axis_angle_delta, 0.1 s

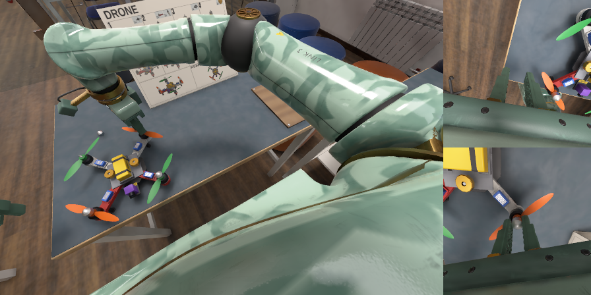R 502 57 84, 1 1 -100, 93 36 1, 17. L 376 325 121, 1 0 -100, 6 -100 0, 26. Base. Head -29 60. Camera 149 -32 436, 44 -24 -87, -48 -88 0

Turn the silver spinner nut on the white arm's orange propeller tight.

right position: -0.1 0.0 -0.1; rotation: -0.01 0.02 -1.00 30.5; gripper: 1.1
left position: 0.0 0.0 0.0
base: 0.0 0.0 0.0
head: 0.1 0.0
